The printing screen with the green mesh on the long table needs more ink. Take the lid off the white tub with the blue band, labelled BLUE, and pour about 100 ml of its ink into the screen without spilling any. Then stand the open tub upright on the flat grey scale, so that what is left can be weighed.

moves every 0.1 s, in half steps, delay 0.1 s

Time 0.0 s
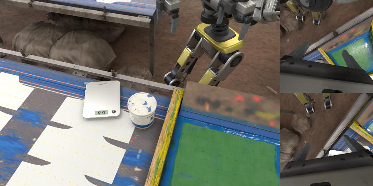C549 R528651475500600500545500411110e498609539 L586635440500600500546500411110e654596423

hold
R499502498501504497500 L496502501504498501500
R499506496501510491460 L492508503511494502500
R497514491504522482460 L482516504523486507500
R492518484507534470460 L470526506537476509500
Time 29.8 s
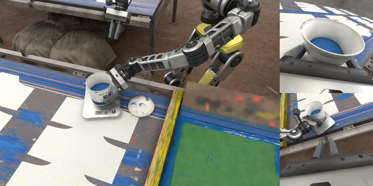C549 R466672482473572436408500539019e492614586 L450704421420534450447500585110e553651425

L511502507e502492495
L517500513e504496492
L526498514
L532496521
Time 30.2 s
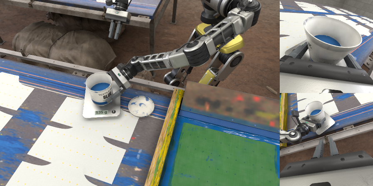C549 R466672482473572436408500539019e492614586 L453704423420534450447500585110e554649424

L540498524
L543494528
L551484531
L554474534
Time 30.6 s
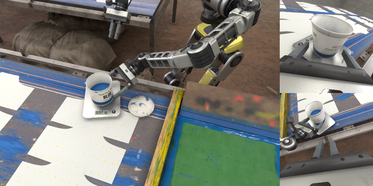C549 R466672482473572436408500539019e492613586 L461703427420534450447500585110e557648420

L553458533
L550446529
L540442524e511460483
L527448518
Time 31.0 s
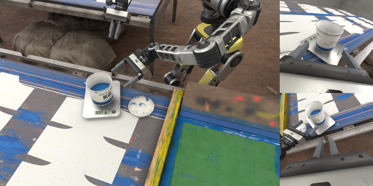C549 R466672482473572436408500539019e492613586 L474693435420534451447500585110e561643415

L516464509
L508478504
hold
L499496503
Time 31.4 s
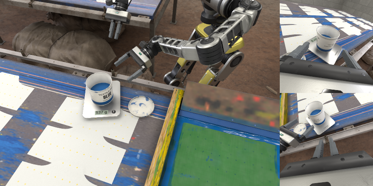C549 R466672482473572436408500539019e492614586 L477687437420534450447500585110e562638414

hold
L500500500
hold
hold
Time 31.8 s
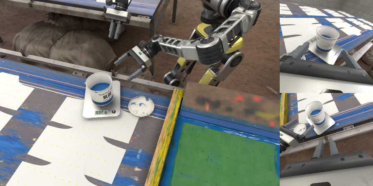C549 R466672482473572436408500539019e492614586 L477686437420534450447500585110e562638414

hold
hold
hold
hold
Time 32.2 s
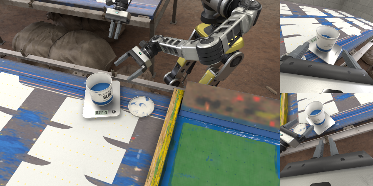C549 R466672482473572436408500539019e492614586 L477686437420534450447500585110e562638414

hold
hold
hold
hold
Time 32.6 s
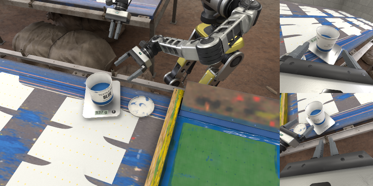C549 R466672482473572436408500539019e492614586 L477686437420534450447500585110e562638414

hold
hold
hold
hold
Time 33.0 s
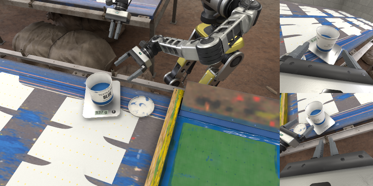C549 R466672482473572436408500539019e492614586 L477686437420534450447500585110e562638414

done
